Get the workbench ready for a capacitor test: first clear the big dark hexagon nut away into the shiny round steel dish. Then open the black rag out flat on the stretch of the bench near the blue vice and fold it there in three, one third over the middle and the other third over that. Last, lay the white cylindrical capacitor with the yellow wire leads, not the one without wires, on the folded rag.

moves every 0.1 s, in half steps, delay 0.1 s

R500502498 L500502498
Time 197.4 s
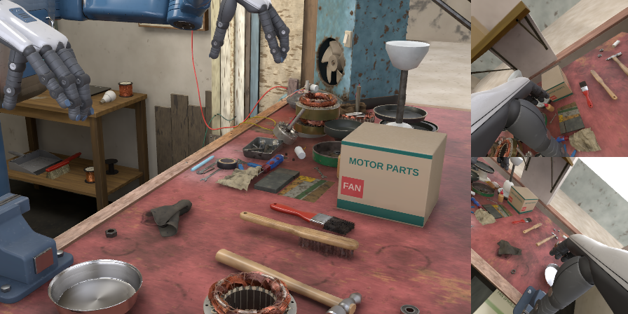C520 R413568505500600500596500474136t521485675i530648677m506649678r482650673l460647646e286556489 L507556593500600499404500527136t522515675i530351677m506351678r482350673l460353646e459540702

R498502498i499500500m500497500 L500500498
R498502494i497500500m500473498r500485502l500497502 L500500494
R499502492i494500500m501438479r501441491l502469509 L499500490
Ri493500499m502424446r502416458l509424494
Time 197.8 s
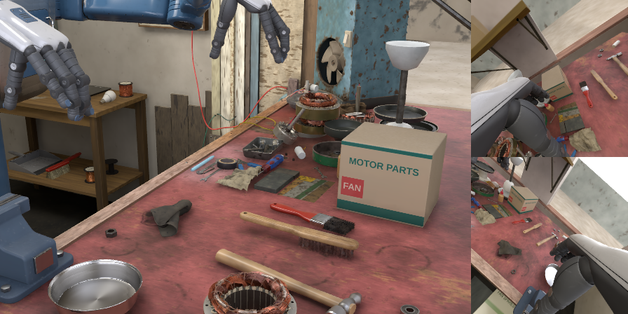C520 R413568505500600500596500473134t521485675i528648677m506631677r482640674l460644647e287556490 L507556593500600499404500527136t521515675i530351677m506351678r482350673l460353646e459540703

Rm503445439r503430424l510414454
R498502500m502477457r502469435l506446436
R500502500m501495484r501494466l501486452
R500502500m500498491r501500492l500501478 L500502500
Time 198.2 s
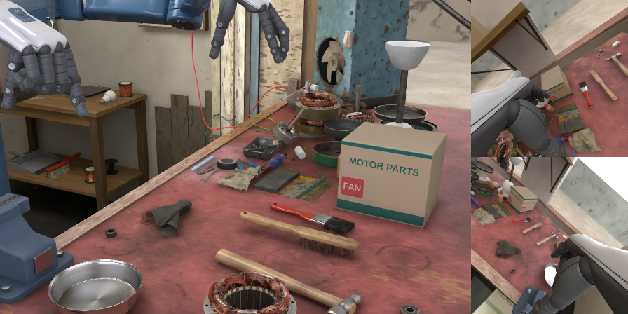C520 R412567504500600500596500473097t521484675i522643678m509562613r485557599l469553599e286556489 L507556592500600499404500527136t521515675i530351677m506351678r482350673l460353646e459540702

R500502500i500501500m500500493r501500497l501501493 L500502498
R502506500500502500500t500503501i500498500m500500495l501501495
R504512502500504500500t500507501i500495500
R506518504500508500500t500510501i500491500
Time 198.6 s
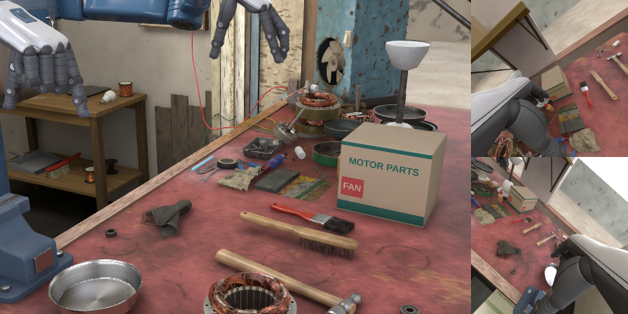C520 R413568505500600500596500473095t522486676i522642678m509562606r486557594l470556586e287556489 L507556592500600499404500527136t521515675i530351677m506351678r482350673l460353646e459540702

R508524505500512500500t500511501i500491500
R510530507500514500500t499510500i499490500
R511536509500516500500t499510500i499490500
R513538511500518498500t500511500i500489500
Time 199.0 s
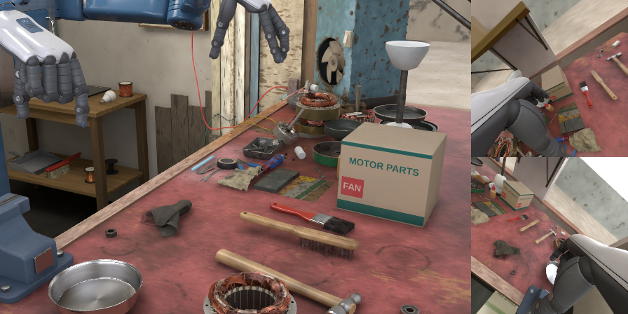C520 R414573507499600500593501464074t521500677i521629678m509562606r486557594l470556585e287554489 L507556592500600499404500527136t521515675i530351677m506351678r482350673l460353646e459540702

R515538511500520498500t500511500i500489500
R515538511500520498500t500511500i500489500
R515536511500520500500t500510500i500490494
R515538511500518500500t500509498i500490487
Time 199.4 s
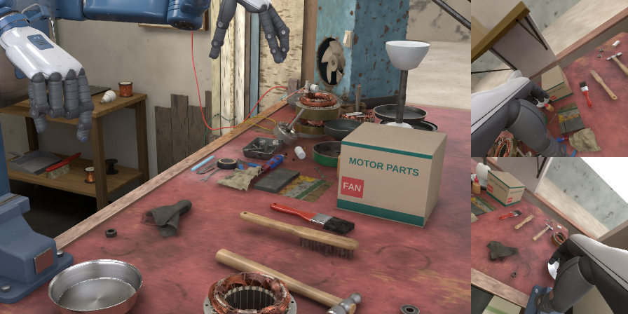C520 R418581510499600500587500451054t521513677i521615678m509562606r486557594l470556585e287544487 L507556592500600499404500527136t521515675i530351677m506351678r482350673l460353646e459540702

R515536511500518498500t500509493i501490482
R513538511500520498500t501510486i502491485
R515538511500520498500t501508485i502491492
R515538511500518498500t500503492i501497497
